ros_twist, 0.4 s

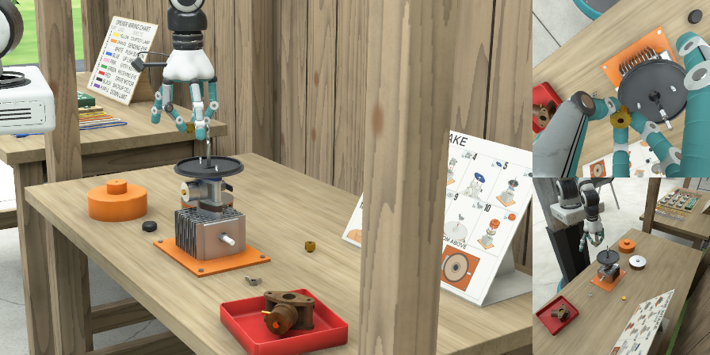R 423 -92 1037, 0 -1 -100, 96 27 0, 16, tips 0 -16 147, 89 -29 145, 9 13 147, -10 13 146, -90 -29 144. Base. Camera 31 -1671 1395, 32 91 -28, 94 -33 0

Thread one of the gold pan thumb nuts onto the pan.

twist: {linear: {x: 0.082, y: 0.178, z: 0.023}, angular: {x: 0.01, y: 0.00, z: 0.62}}
gripper: {position: 0.001}
thumb: {thumb_x: 0.000, thumb_y: 0.000, thumb_z: 0.000}
index: {index_x: 0.000, index_y: 0.000, index_z: 0.000}
middle: {middle_x: 0.000, middle_y: 0.000, middle_z: 0.000}
ring: {ring_x: 0.000, ring_y: 0.000, ring_z: 0.000}
little: {little_x: 0.000, little_y: 0.000, little_z: 0.000}
cmd_vel: {linear: {x: 0.000, y: 0.000}, angular: {z: 0.000}}
